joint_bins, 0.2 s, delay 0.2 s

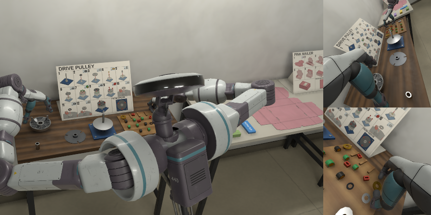R joints 113 85 -108 117 54 -37 46, 628 -435 9, 1 7 -100, 100 9 2, 24, tips 24 27 133, 25 88 135, 9 54 93. L joints 86 42 -42 88 90 -85 -43, 784 217 153, 0 0 -100, -23 97 0, 119, tips 21 14 152, 30 -130 153, 6 -130 155. Torso joints 422. Camera -622 759 1326, 58 -57 -59, -62 -77 13

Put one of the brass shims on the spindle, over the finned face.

128 128 129 128 129 127 127 50 128 128 128 128 128 128 128 128 128 128 128 128 128 128 128 128 255 128 128 128 128 128 128 128 128 128 128
